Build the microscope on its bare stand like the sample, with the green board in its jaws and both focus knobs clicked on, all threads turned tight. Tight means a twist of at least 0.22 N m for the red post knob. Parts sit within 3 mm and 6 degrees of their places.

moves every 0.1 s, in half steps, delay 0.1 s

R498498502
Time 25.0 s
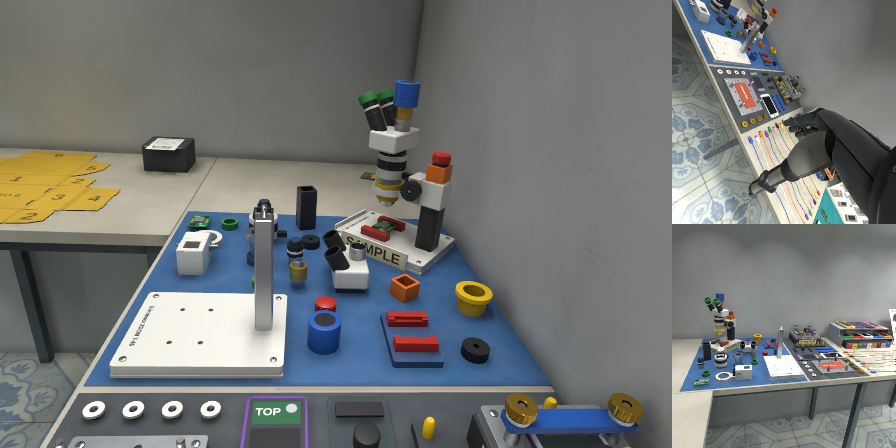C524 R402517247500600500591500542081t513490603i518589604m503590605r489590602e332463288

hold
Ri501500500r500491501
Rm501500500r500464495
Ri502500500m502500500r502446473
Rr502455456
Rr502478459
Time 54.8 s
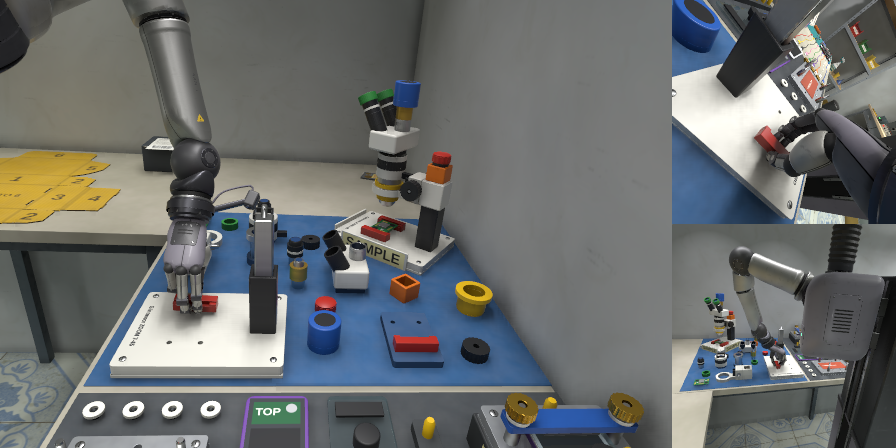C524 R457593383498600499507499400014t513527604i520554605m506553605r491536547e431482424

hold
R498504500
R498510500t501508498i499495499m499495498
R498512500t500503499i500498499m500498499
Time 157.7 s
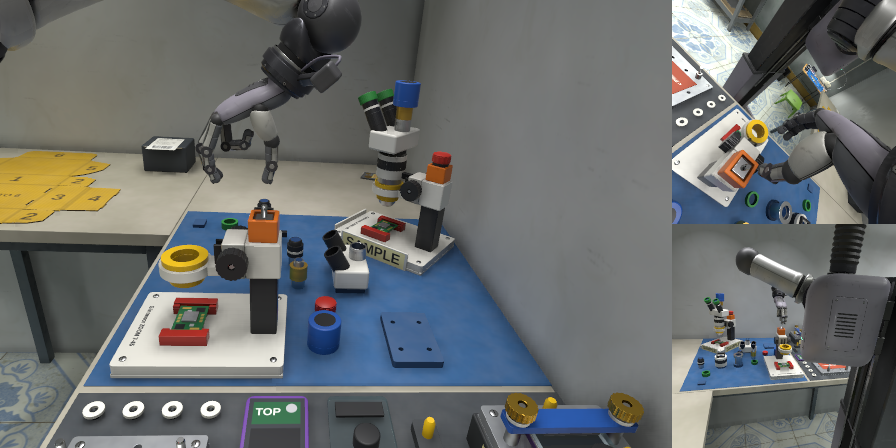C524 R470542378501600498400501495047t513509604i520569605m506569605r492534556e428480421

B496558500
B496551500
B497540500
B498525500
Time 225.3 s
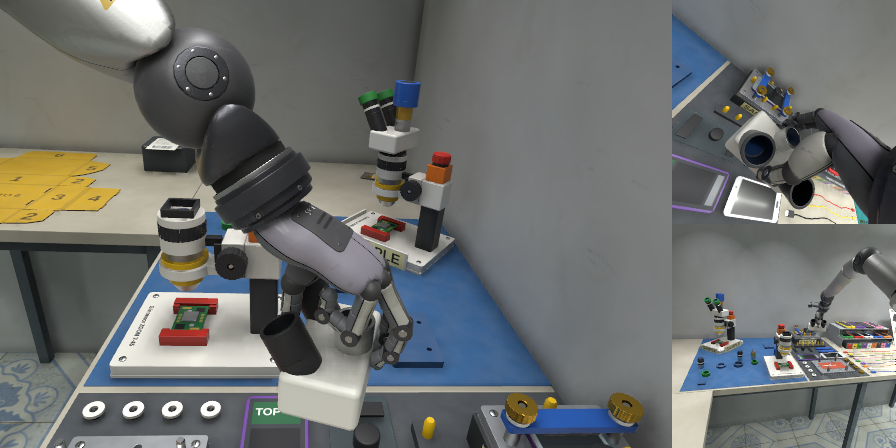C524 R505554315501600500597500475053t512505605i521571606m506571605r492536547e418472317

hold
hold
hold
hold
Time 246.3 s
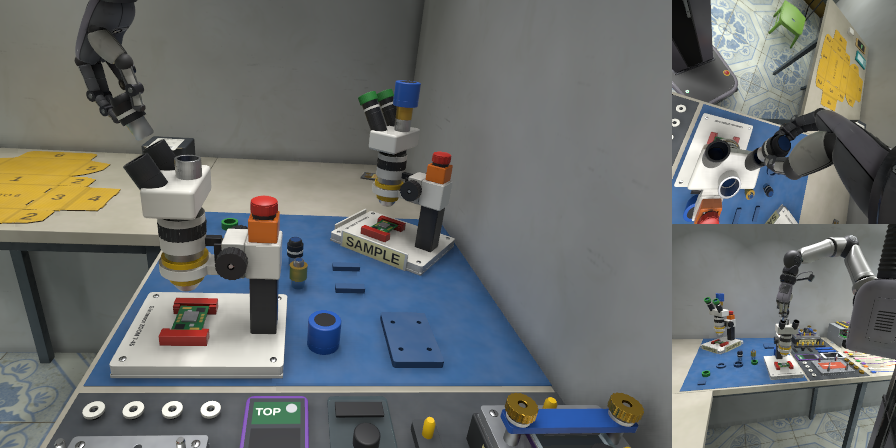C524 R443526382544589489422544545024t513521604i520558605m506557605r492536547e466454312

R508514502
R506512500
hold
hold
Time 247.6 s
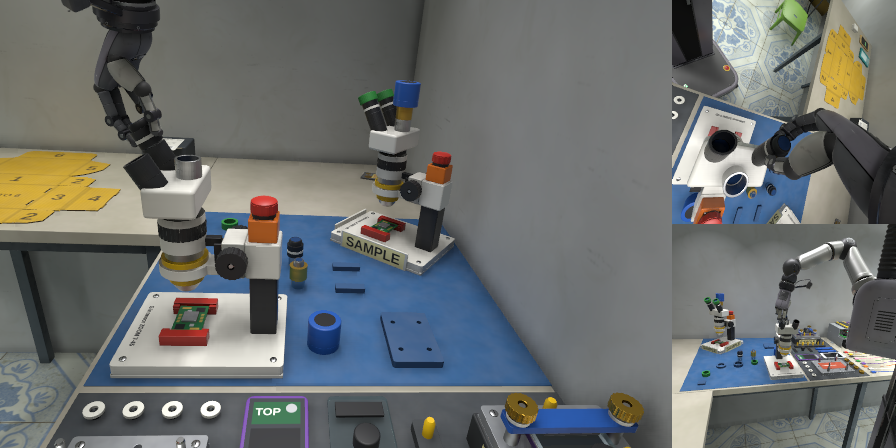C524 R447533382544589490422543545025t513521604i520558605m505558605r492536547e468456313

Rt500497500i500504500m500504500
Rt500497500
Ri500502500
Rt500497500m500502500r500499503
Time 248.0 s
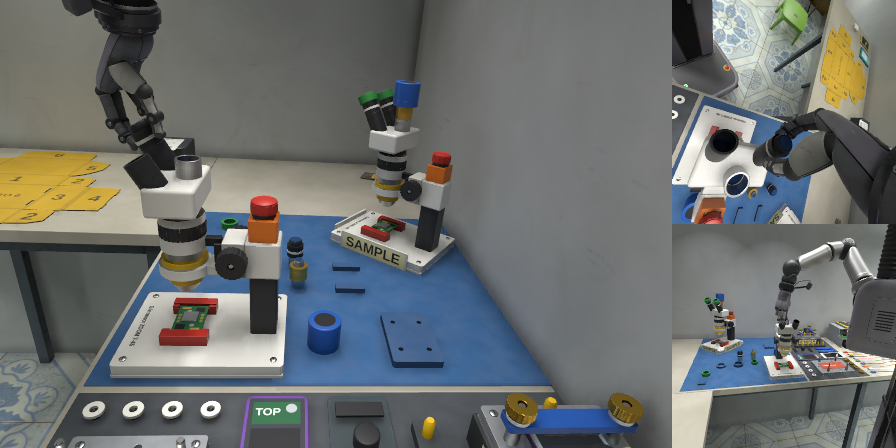C524 R447533382544589490422544545031t512518604i520562605m506562605r492536547e468456313

R496496500t500496500i500503500m500504500r500498505
R490482503t500495500i500504500m500504500r500498507
R482468505m500504500e498496496
R476454509500502502500t500497500i500503500r500500504
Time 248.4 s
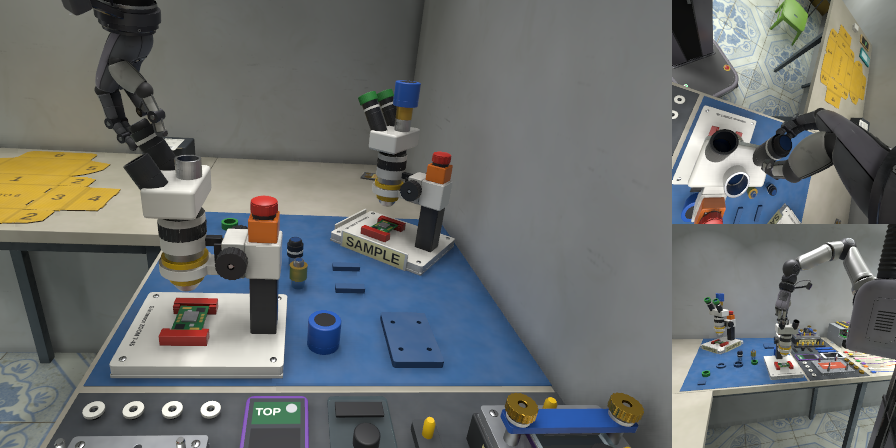C524 R447532382544589490422544545039t512514604i520565605m506565605r492534552e468456312

R477452513502506502500m500502500
R491468523504518506500
R510492532509530510500
R528518545511544513500
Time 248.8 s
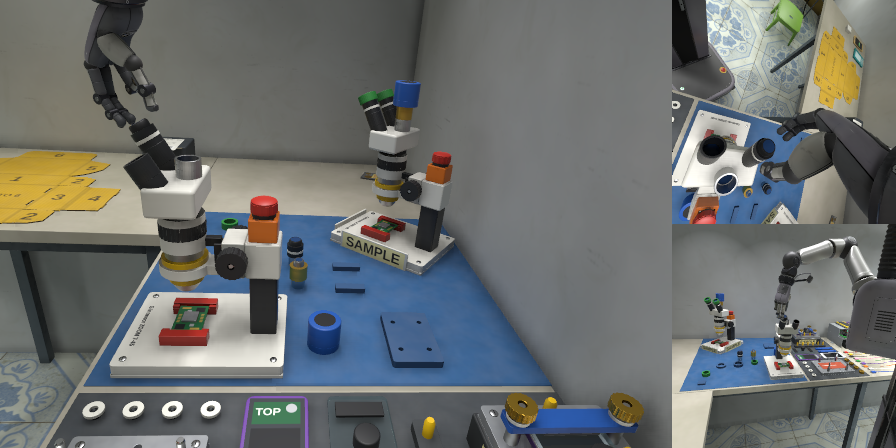C524 R444526384542590489424542550043t512512604i520567605m506568605r492534555e467455313

R545538552513552515500
R557554563515560517500
R568568568517568521500
R576578574517574523500
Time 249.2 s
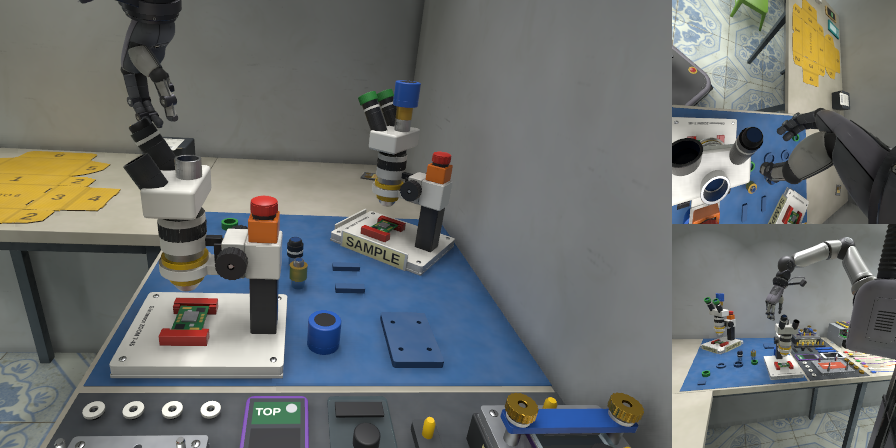C524 R451532393530594485439531573043t512512604i520567605m506568605r492534555e468457317

R582586578519578523500
R586594579519578523500
R588598581519580523500
R590604581521580523500
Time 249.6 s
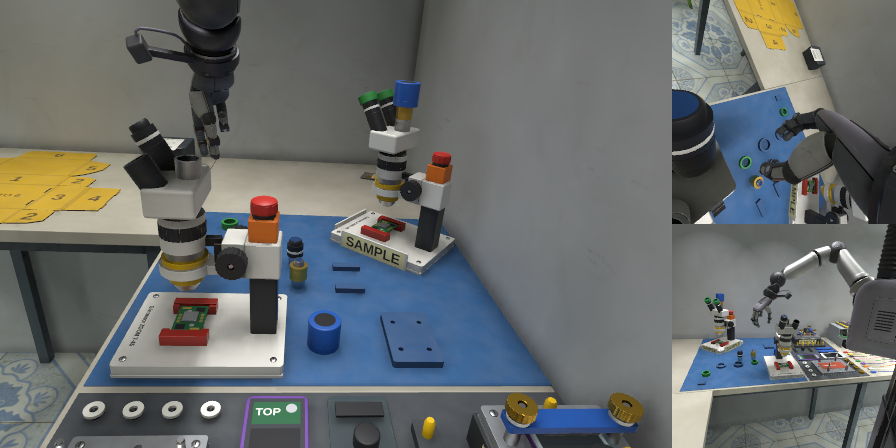C524 R464546405510599486473516595043t512512604i520567605m506568605r492534555e470463327

R592608581521580523500
R590614579521580523500
R588616577519576521500
R574608566517566519500
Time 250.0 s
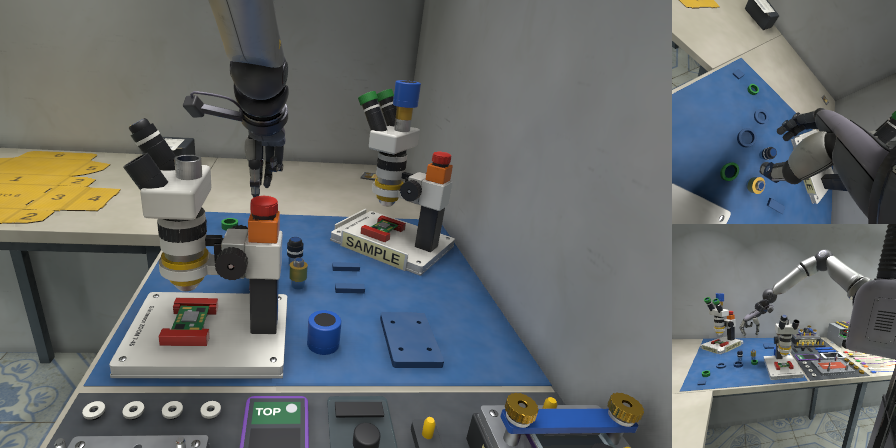C524 R479564418492600496516505599043t512512604i520567605m506568605r492534555e471475341

R559594553515552513500
R538570536510534507500
R523550523
R511530511
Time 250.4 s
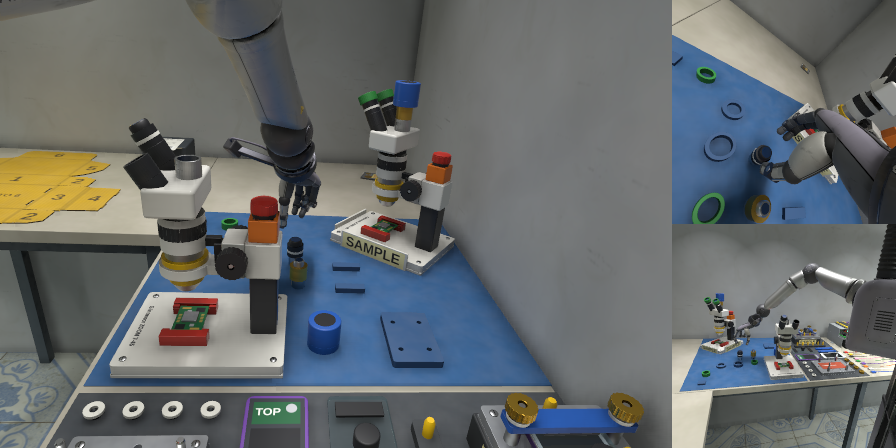C524 R489579427485599507542500591043t512512604i520567605m506568605r492534555e470488349

R502518506
R498508502500500500500
hold
hold
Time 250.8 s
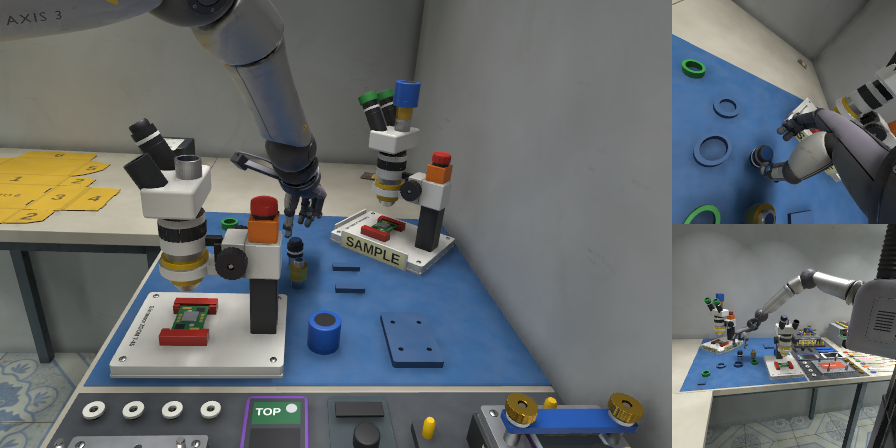C524 R490583428485599507544500590043t512512604i520567605m506568605r492534555e470491350

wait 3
R498498498
hold
hold
R498514498
R498530498
R498546498
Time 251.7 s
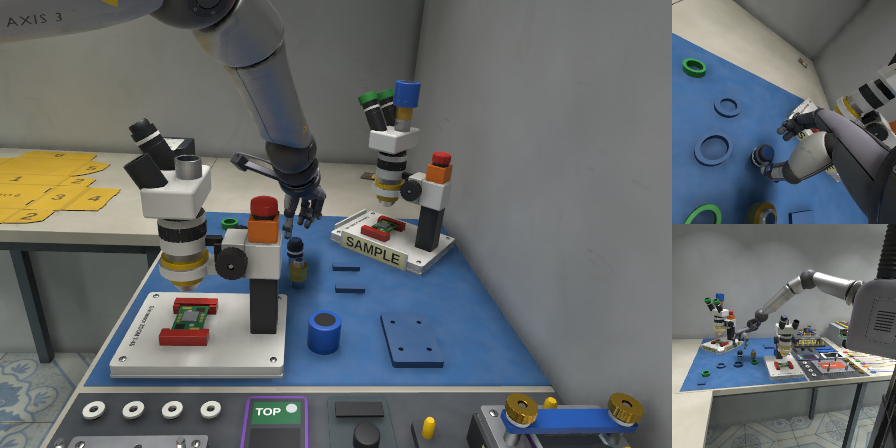C524 R490584428485599507544500590043t512512604i520567605m506568605r492534555e471492350

R498548500t500505500i500496500m500496500
R498540500t500512500i500488500m500488500
R498528500
R498516498t500502500i500499500m500499500
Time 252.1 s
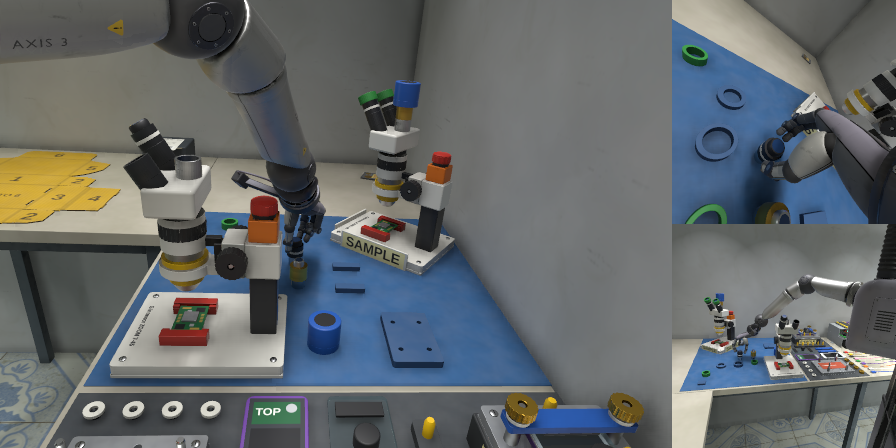C524 R490591428484599507544500590030t512518604i520560605m506561605r492534555e471498351

Rt501506498i499499499m500499499r500500499
Rt502512497i499496499m499497498r500500497
R498498500t502515496i499493498m499494498
Rt501512497
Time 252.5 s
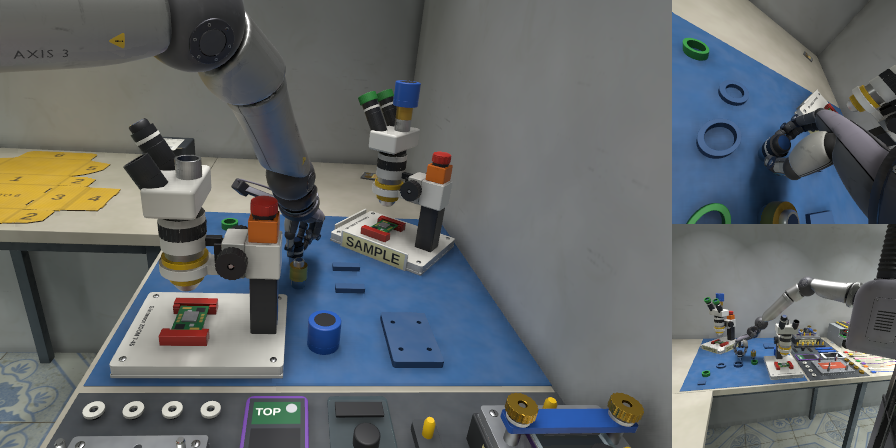C524 R490593428485599507544500590025t513522604i520560605m505559604r492534553e471499351

Rt501512497i499491498m500494498r500500498
Rr500500498
Rm500494499r500500498
R498488498t501513497r500500498
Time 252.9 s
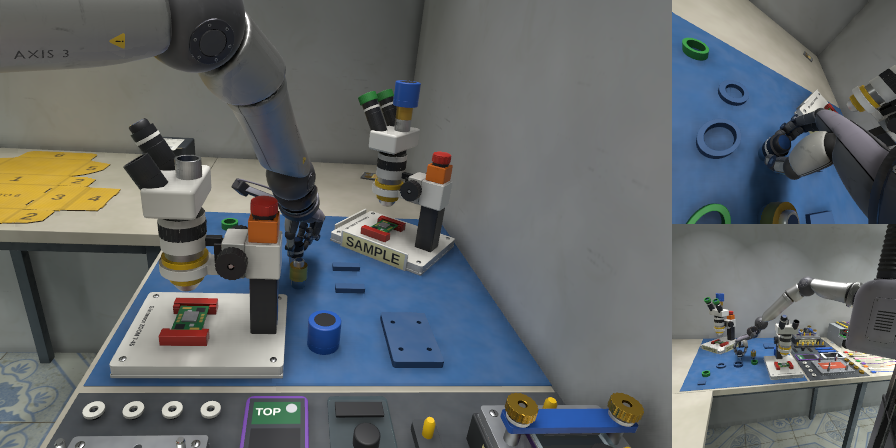C524 R490593428485599507544500590024t513522604i520559605m505558604r492534551e471499351

R500474496
R499450488498492496500r500500498
R497426476494478492500
R494402460489458487500
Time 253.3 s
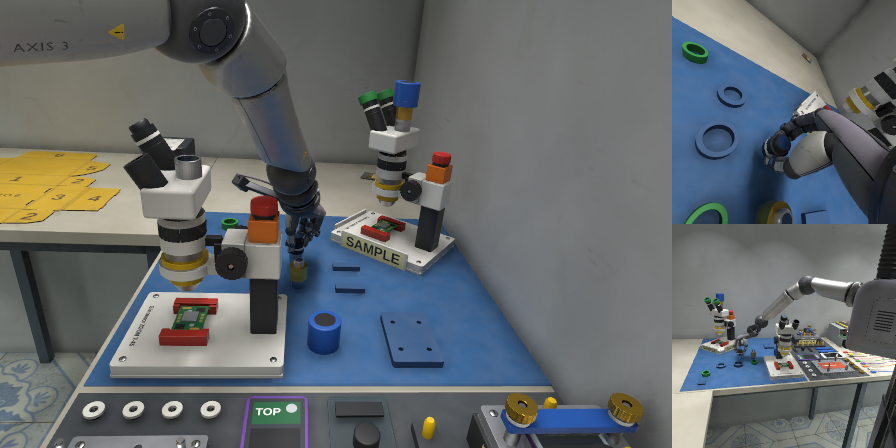C524 R490589427485599507542500591024t513522604i520559605m505558605r492534549e472494349

R489384447487442483500t500513496r500501499
R487374437483430481500e545442399
R480372431481422479500
R478376429481420479500
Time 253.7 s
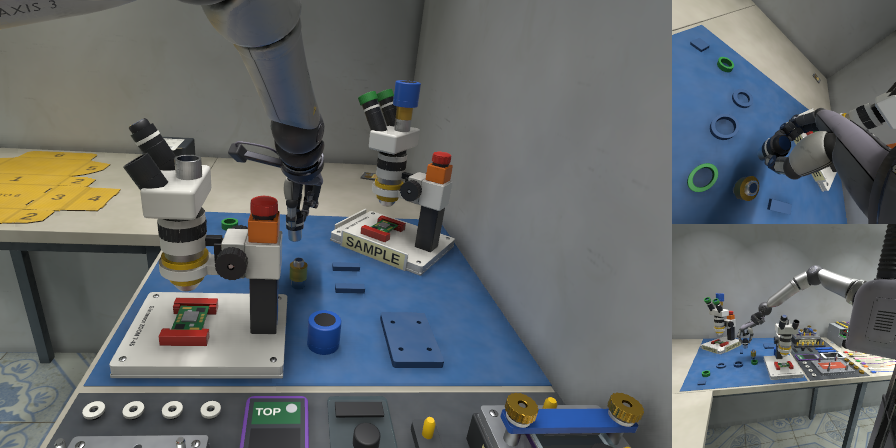C524 R489571418494600495512505599023t512522604i520559605m505558605r492535548e478483335

R472380427481420477500r500501499
R468384426481420477500
R462388424481420477500
R458390420479420477500
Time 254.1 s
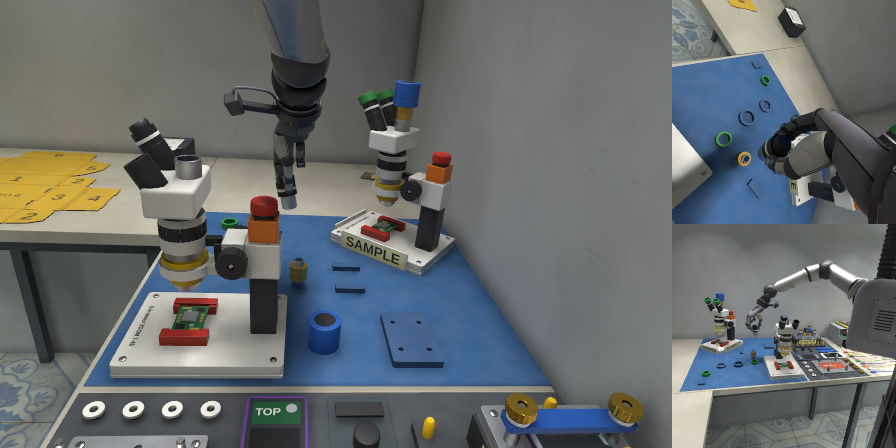C524 R486552406512598486470517594023t512522604i520559605m505558605r492536547e480476322

R450392419479420479500
R439394413479422479500
R429396406479422479500e487464437
R414400398481432481500e486468429
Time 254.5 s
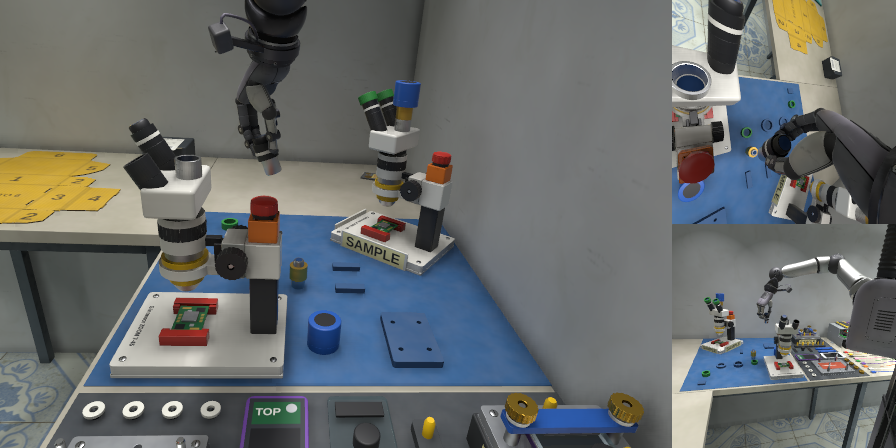C524 R478534393530594485436532570023t511522604i520559605m505558605r492536547e478469312

R400410395485448485500
R386428398491466490500
R375454405e488490433
R377482418e502510454
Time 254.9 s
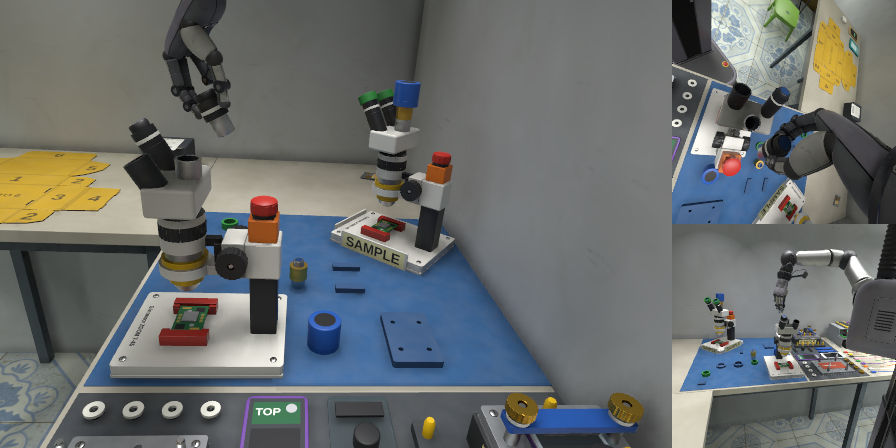C524 R462520377542590489422542546023t511522604i520559605m505558605r492536547e475465300

R393508438e511522477
R420524458e512520493
R449530477e508512502
R471526488e502506504
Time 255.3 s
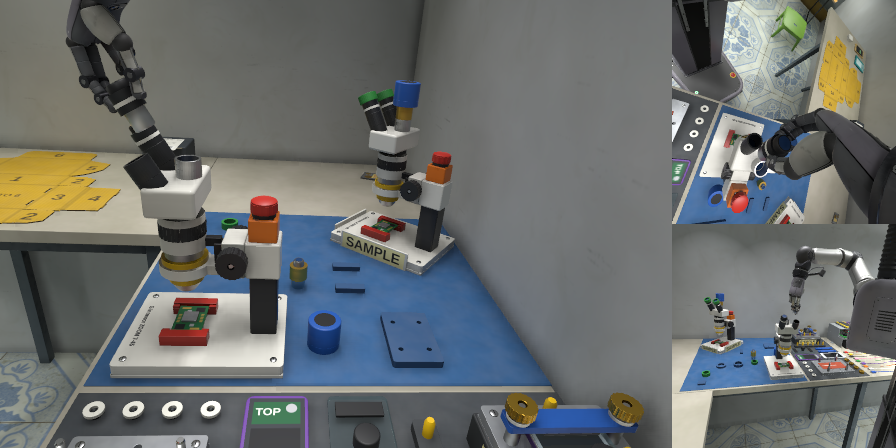C524 R446521367543590489421543545023t511522604i520559605m505558605r492536547e477467297

R486520495498500500500e504504504
R494514498
hold
hold
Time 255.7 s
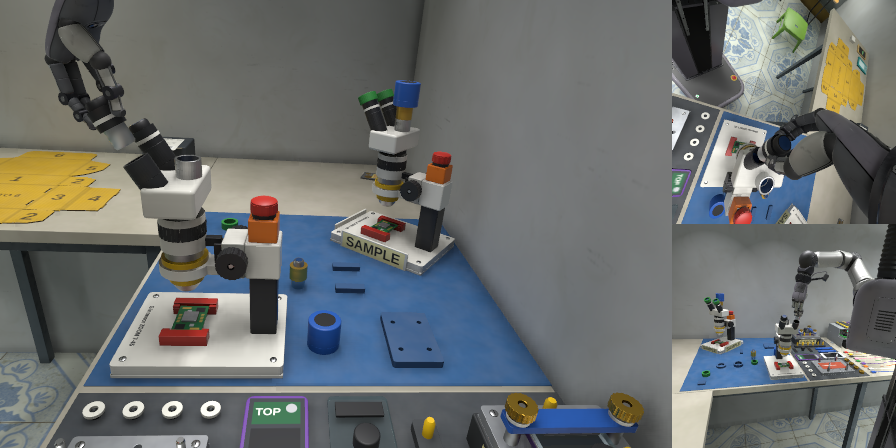C524 R444524366543590489421543544023t511522604i520559605m505558605r492536547e477468297

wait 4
R498500502
Rt502513497m500494498
hold
hold
hold
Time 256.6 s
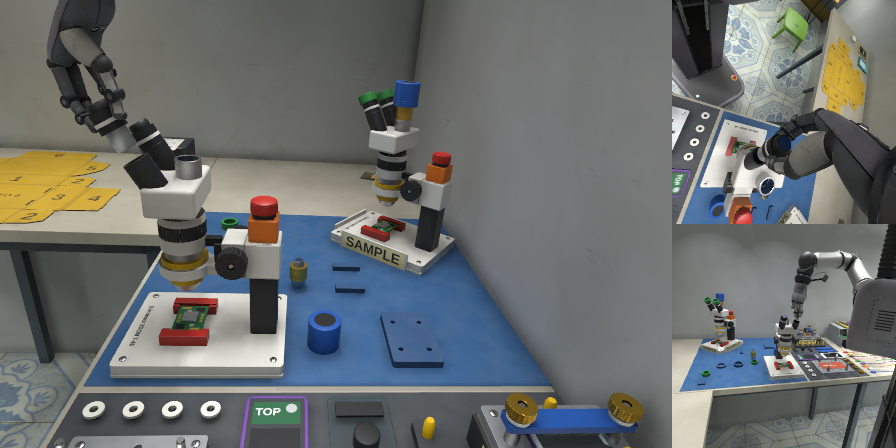C524 R444525366542590489421543544024t512522604i520559605m505558605r492536547e477468297

Re510520503
Re520536507
Re529552510
Re529554512
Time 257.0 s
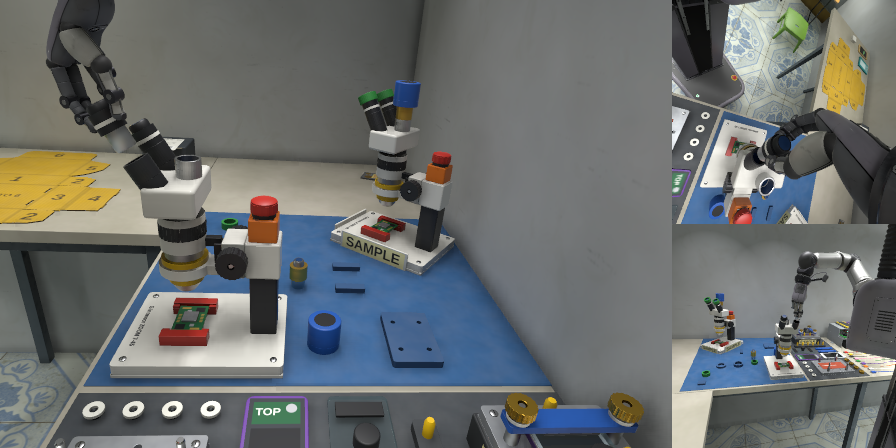C524 R444525366542590489421543544024t512522604i520559605m505558605r492536547e480472298

Re527554515
Re523552515
Re521550515
Re517548515
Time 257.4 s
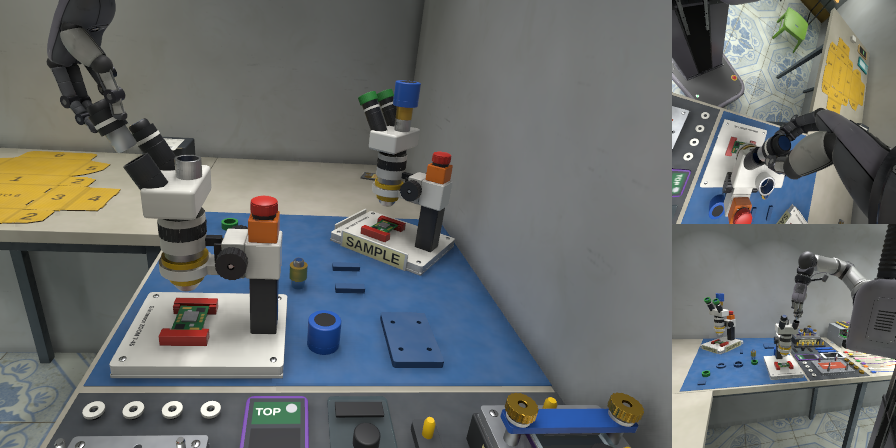C524 R444525366542590489421543544024t512522604i520559605m505558605r492536547e484481301

hold
Re506522508
hold
hold
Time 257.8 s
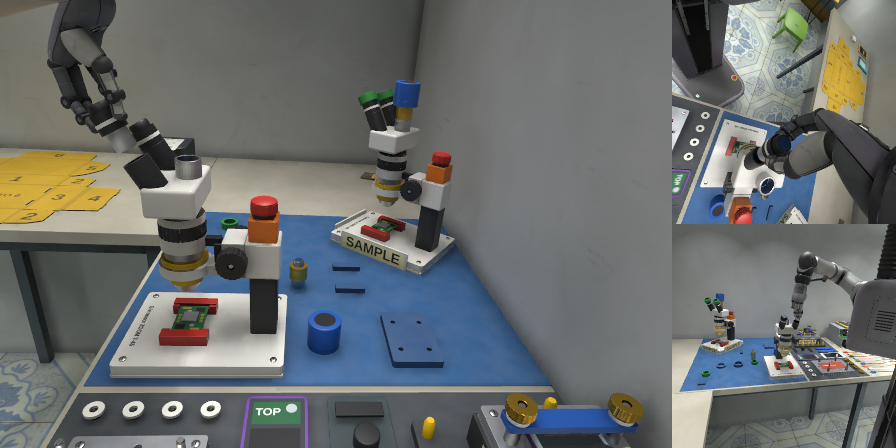C524 R444525366542590489421543544024t512522604i520559605m505558605r492536547e485485303

hold
hold
R500506500502500498500
R502512500504498496500
R504518500
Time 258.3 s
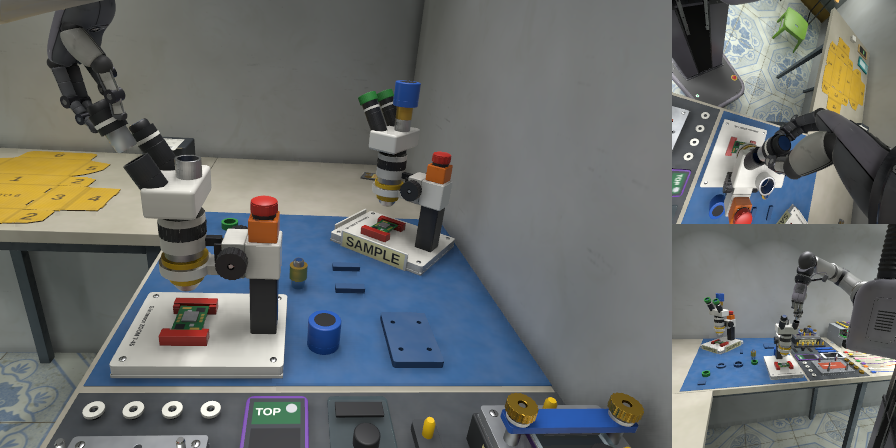C524 R444525366543590489422543545024t512522604i520559605m505558605r492536547e485486302

R506518500
R506514502
R506512502
hold
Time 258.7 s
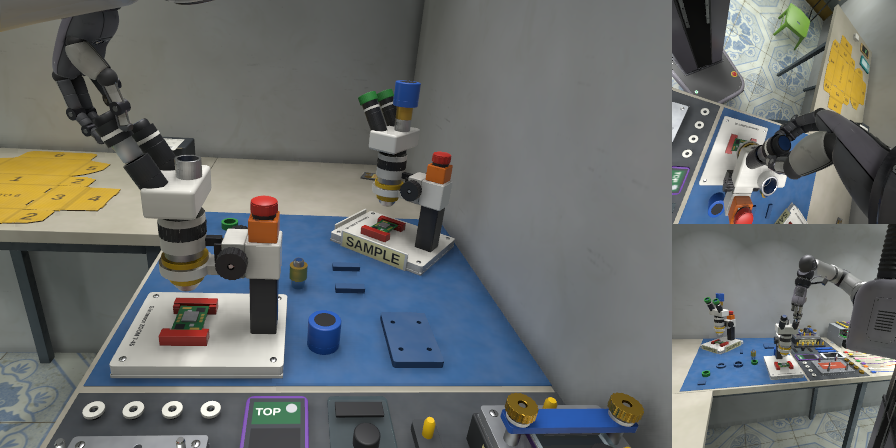C524 R445528366544589490422544545024t512522604i520559605m505558605r492536547e486487301

hold
hold
hold
R504508500502500498500
R508516500
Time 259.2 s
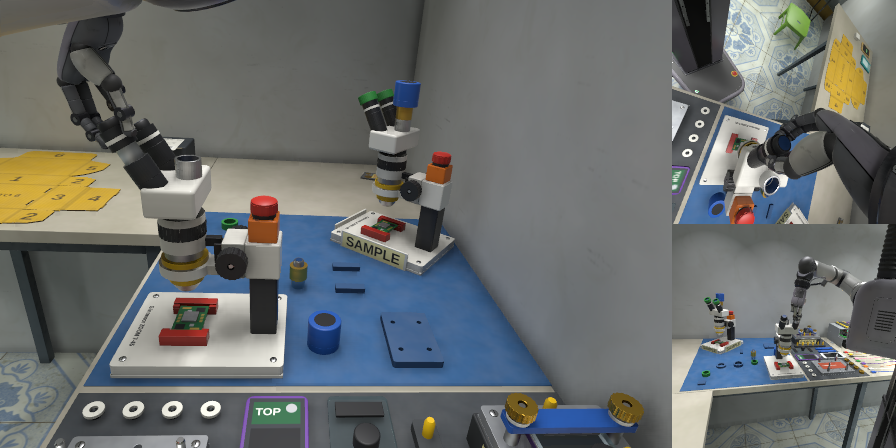C524 R446529366544589490422544545024t512522604i520559605m505558605r492536547e486488301

R512522499
R510522501t501510497i499494499m500496498
R506516502t500503500i500498500m500498500
Rt500499500i500501500m500501500
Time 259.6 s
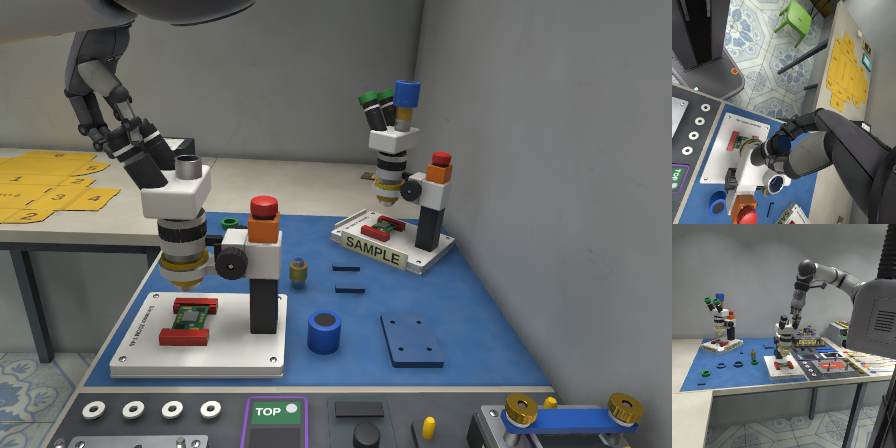C524 R448532366545589491422544545024t512522604i520559605m505558605r492536547e486489299

Rt500498500i500502500m500502500
Rt500497500i500504500m500504500
R500500500t500497500i500504500m500504500
Rt500496500i500502500
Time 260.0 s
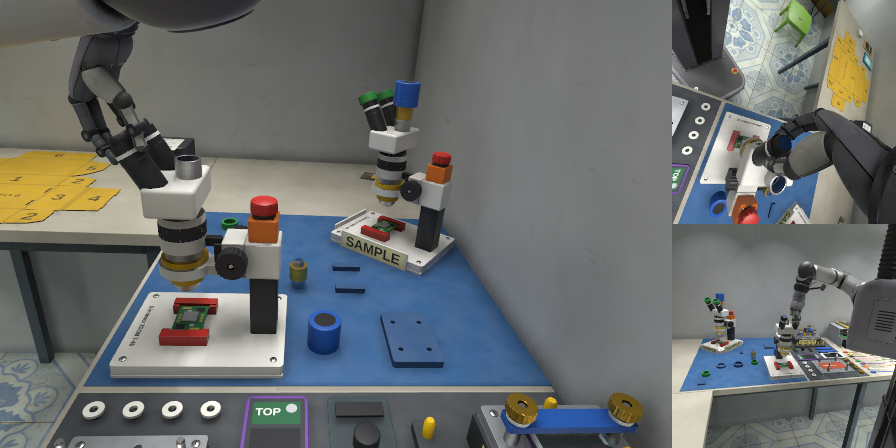C524 R448533366545589491422544545030t512519604i520562605m505561605r492536547e486490299

Rt501497500r500499504
R496496500t501495500i500502500m500503500r500498505
R490484503i500503500m500504500r500498506
R484468505t500496500i500504500r500499505
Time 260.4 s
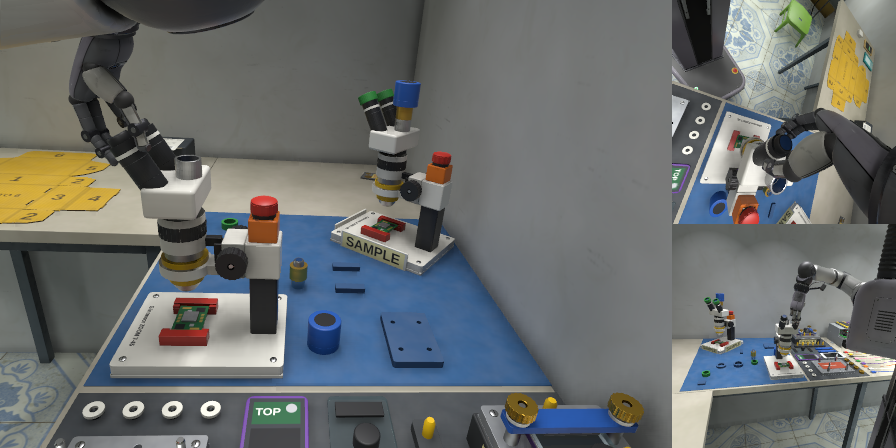C524 R448533366545589491422544545037t512515604i520564605m505564605r492534551e486489299

R478460505t500494500i500505500m500505500
R478460505i500504500r500500502
R482472503
Rr500500501
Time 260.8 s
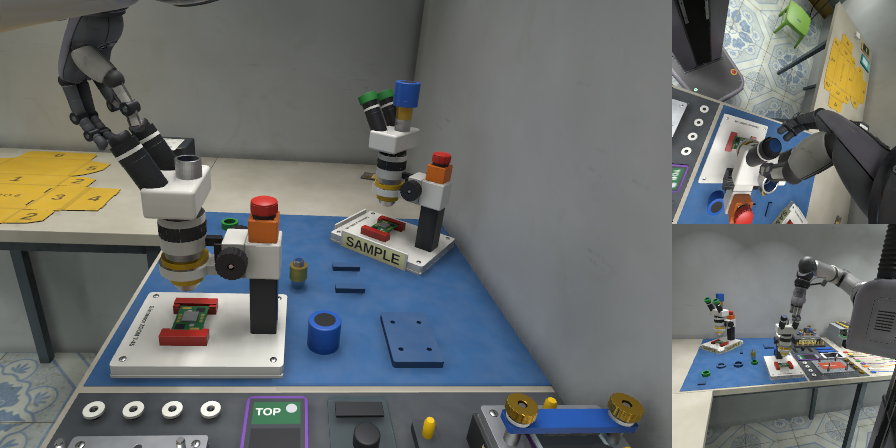C524 R445527367545589491422544545047t512509604i520569605m505569605r492534555e485486302

hold
R498498500
hold
hold
B500503501
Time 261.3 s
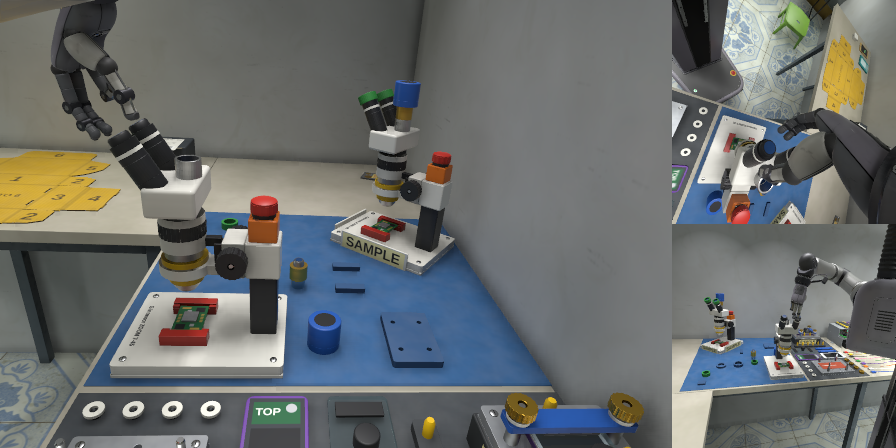C524 R445526367545589491422544545049t512508604i520570605m505570605r492534555e485485302

B501510506
B501522512
B501534519
B501545525
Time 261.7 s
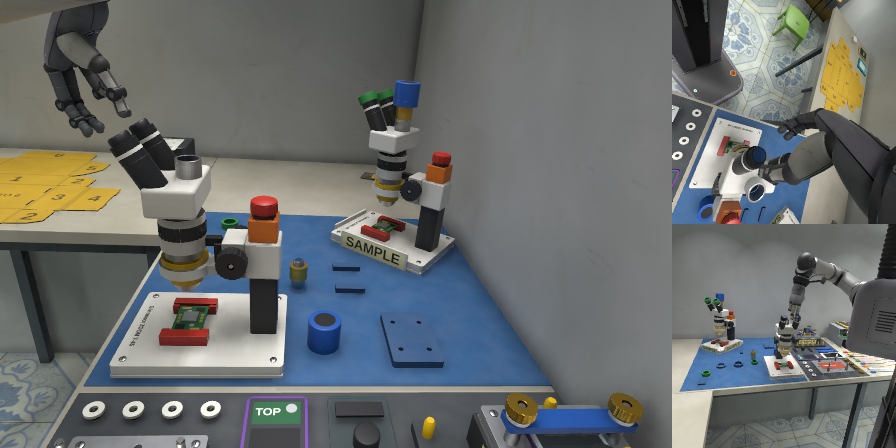C524 R437526373545589493421543543049t512508604i520570605m505570605r492534555e479485310

B501553530
B501560533
B501565536
B501568538
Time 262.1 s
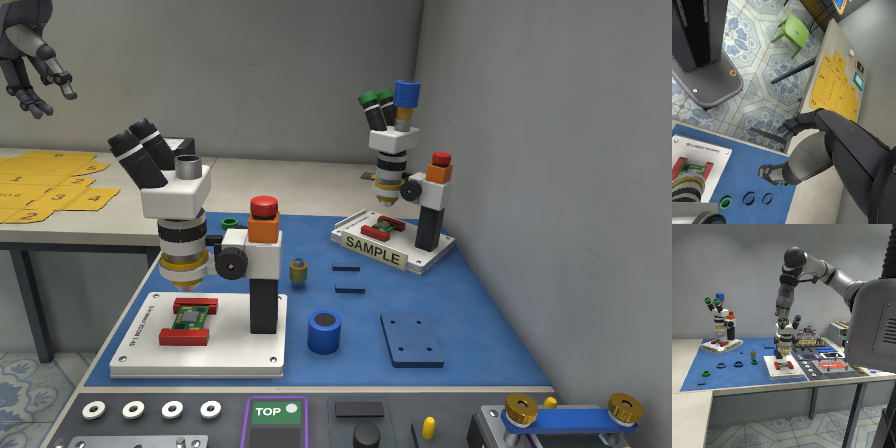C524 R410526392546589497417544535049t512508604i520570605m505570605r492534555e458485333

B501569539
B501568538
B501564536
B501558533
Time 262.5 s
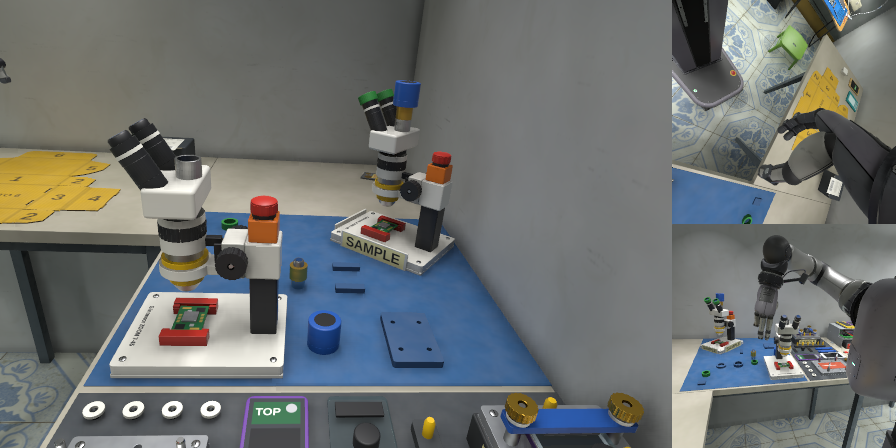C524 R377526410546589502414544525049t512508604i520570605m505570605r492534555e431485356

B501551529
B501542524
B501531518
B501520512
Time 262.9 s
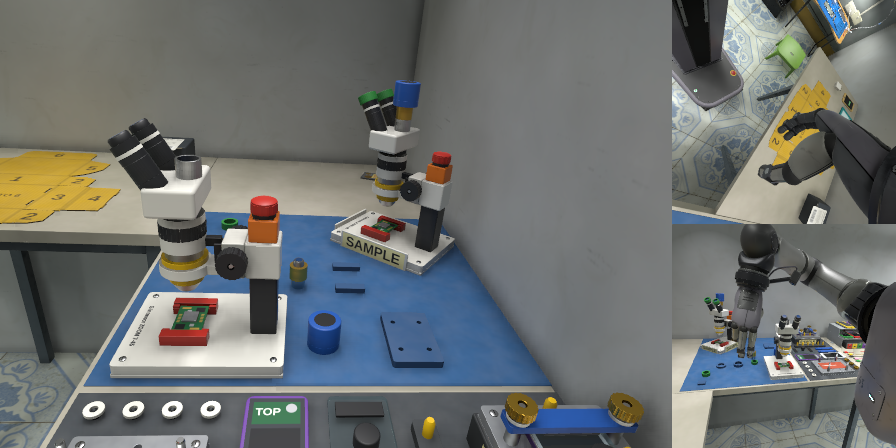C524 R354526420546589505412544519049t512508604i520570605m505570605r492534555e413485370

hold
hold
hold
hold
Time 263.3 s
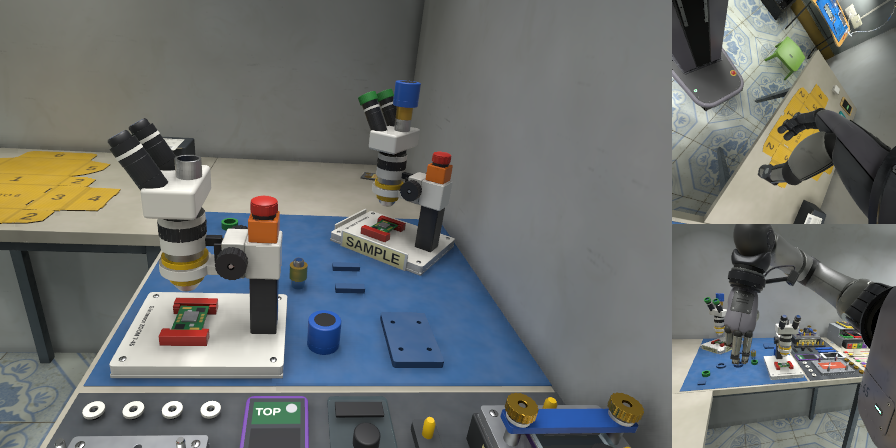C524 R352526421545589505412544518049t512508604i520570605m505570605r492534555e411485372

hold
hold
R514502503500504500500
R538508506502510502500
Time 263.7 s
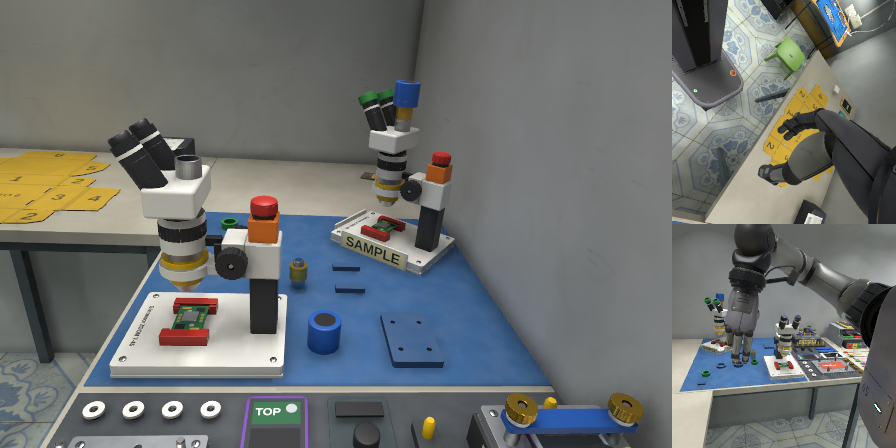C524 R352526421545589505412544519049t512508604i520570605m505570605r492534555e411486372

R575522508506526506500
R603536509511542509500
R631552513513558511500
R647564516515568513500
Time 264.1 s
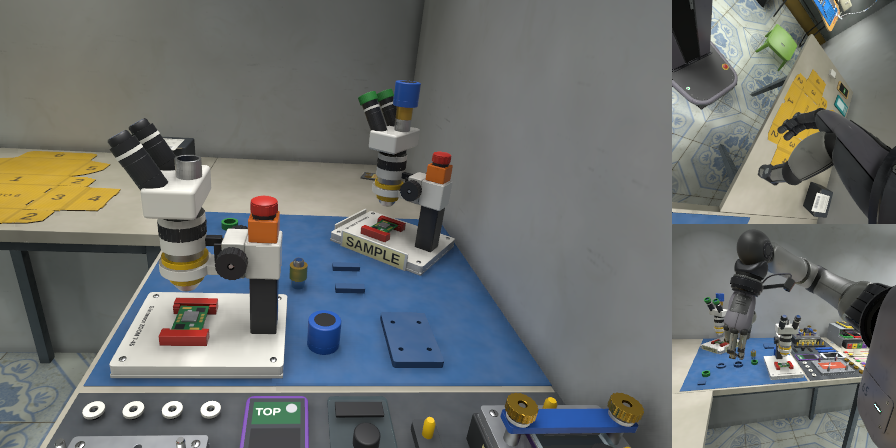C524 R367531422542591501416539538049t512508604i520570605m505570605r492534555e415494359

R655574522515574515500
R656580530517578515500
R654584538517580515500
R653586544517580515500
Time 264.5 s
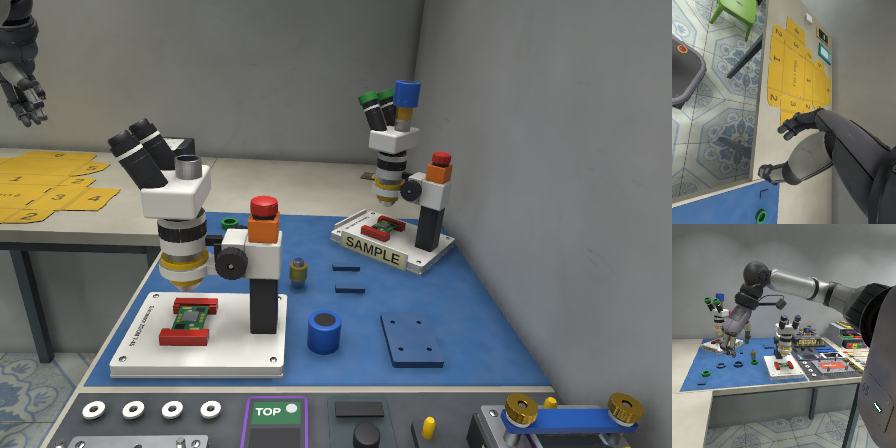C524 R392544426532595493437527573049t512508604i520570605m505570605r492534555e415504344

R649588552517580515500
R647588560519580515500
R642590568519578513500
R636592577519578513500
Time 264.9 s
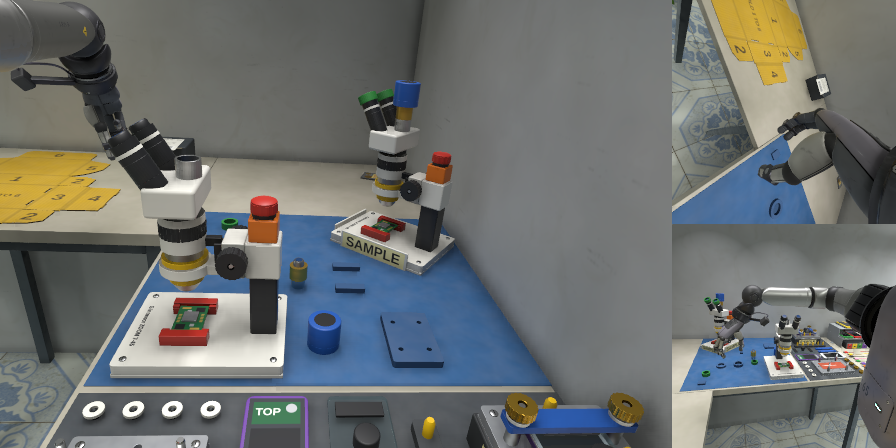C524 R416559435519598490474514595049t512508604i520570605m505570605r492534555e415505344

R631594583517578513500
R625594591517576515500e502496612
R615594598517574513500
R604592601517568513500
